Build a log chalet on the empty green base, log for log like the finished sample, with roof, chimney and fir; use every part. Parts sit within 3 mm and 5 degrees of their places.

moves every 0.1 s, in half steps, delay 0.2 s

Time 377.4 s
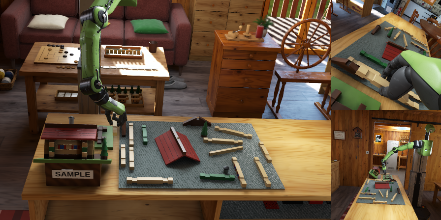C529 R462730628495599514599503513013t515532624i524561625m507561625r490542556e437628661

R444548540491506502500
R464546522489506499500
R484538509489504497500
R494528505490502495500
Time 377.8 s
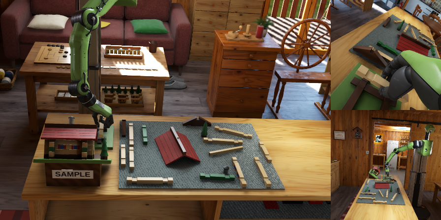C529 R447741638493599510599506510013t515532624i524561625m507561625r490542556e426632667

R499514501493500495500
hold
R500500500
R500500500500500500500
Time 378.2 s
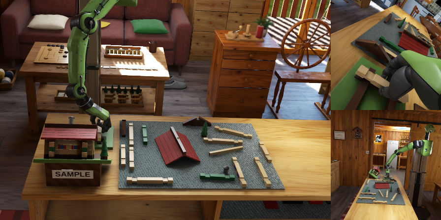C529 R446746639496600504600503508013t515532624i524561625m507561625r490542556e424638671

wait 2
R503500500500500497500
R501504501
R500508503497500497500
R499510501496500498500
R499510501496500498500
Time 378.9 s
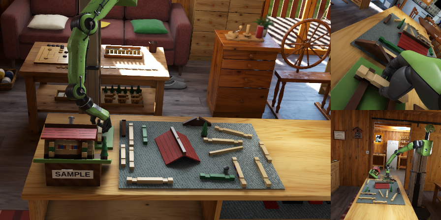C529 R446746639498600504600502508013t515532624i524561625m507561625r490542556e424639672

R500508500496500498500
R500508500496498498500
hold
R500502500499500499500
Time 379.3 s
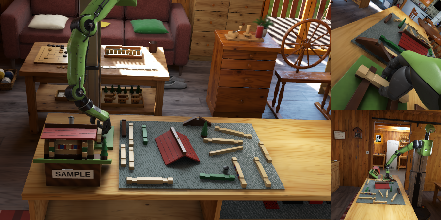C529 R446749639499600501600501508013t515532624i524561625m507561625r490542556e424641673

hold
hold
Rt500510497i499496499m499496499r500501499
Rt500503499i500499500m500499500r500501500
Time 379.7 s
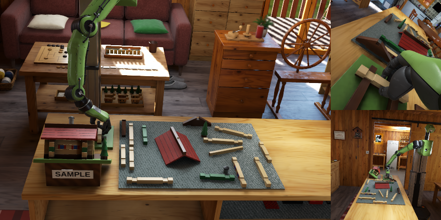C529 R446749639500600500600500509014t515532624i524561625m506561625r490543556e424642674

Rt500499500i500501500m500501500r500499500
Rt500498500i500502500m500502500r500499501
Rt500497500i500503500m500503500
Rt500497500i500503500m500503500
hold
Rr500499504
R500498500501500501500t500498500i500503500m500503500r500499505
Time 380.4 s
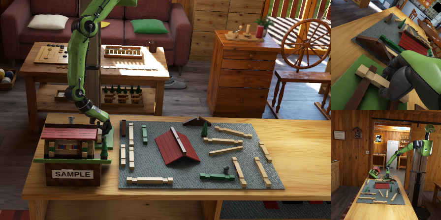C529 R446749639500600500600500509020t515529624i524564625m506564625r490542557e424642674

R501484499506500503500r500499505
R504466496511498506500m500502500r500499505
R515450489517496506500r500499504
R531442480517494504500
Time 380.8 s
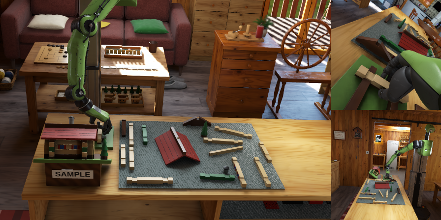C529 R446749639500600501600500509024t515527624i524566625m506566625r490541561e424641673

R558438466514494501500r500500502
R582438453510494499500
R597440447507496499500
R600442447
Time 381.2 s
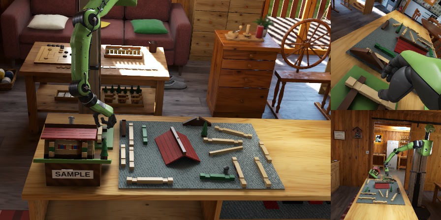C529 R453737635496599512599502513026t515526624i524568625m506568625r490540565e429632666

R603442450501502499500
R600442452
R597444458499504499500
R587450465499504499500
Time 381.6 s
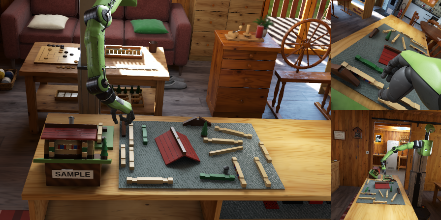C529 R473724624496599516599502514026t515526624i524568625m506568625r490540566e442625659

R565462473499504499500
R542474484
R520486492
hold
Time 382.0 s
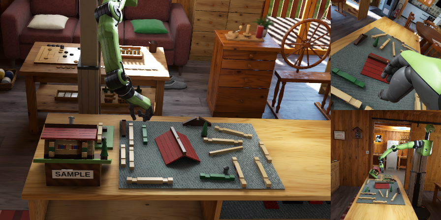C529 R491714616497599515599501512026t515526624i524568625m506568625r490540566e452620655

hold
hold
B502500500
B507500500
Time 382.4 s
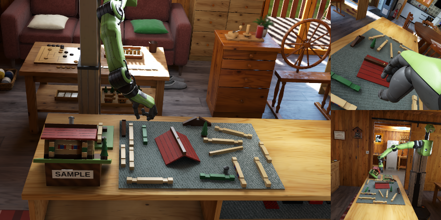C529 R494712615497599515599501511026t515526624i524568625m506568625r490540566e454620655

B515500500
R503502500500500500500 B523500500
B531500500
R504500502500500500500 B538500500
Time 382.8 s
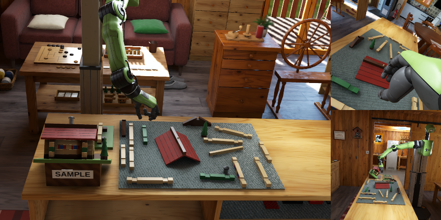C529 R497712616498599515599501511026t515526624i524568625m506568625r490540566e457620655

B546500500
B552500500
R503500500 B557500499
B562500499
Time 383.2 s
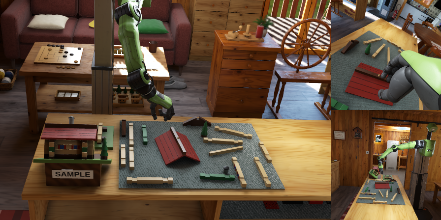C529 R514712617498599515599500511026t515526624i524568625m506568625r490540566e472620657

B566500499
B570500500
B572500500
B573500500
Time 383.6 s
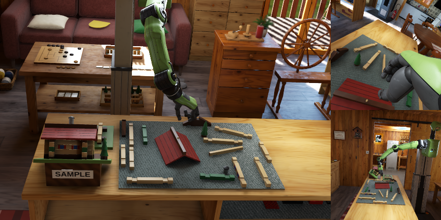C529 R541712620498599515599500511026t515526624i524568625m506568625r490540566e497620659

B574500499
B574500499
B572500499
B571500500
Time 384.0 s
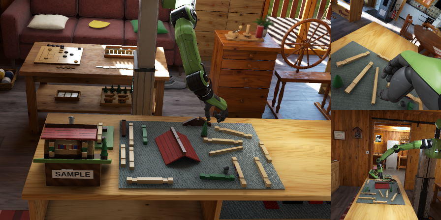C529 R571712622498599515599500511026t515526624i524568625m506568625r490540566e528620662

B568500500
B564500500
B558500499
B553500499
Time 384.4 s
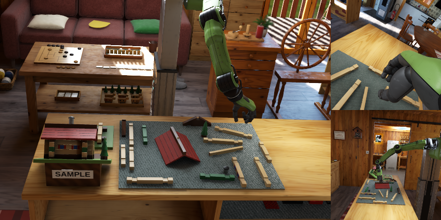C529 R601712625498599515599501511026t515526624i524568625m506568625r490540566e557620664

B547500500
B540500500
B533500500
B525500500
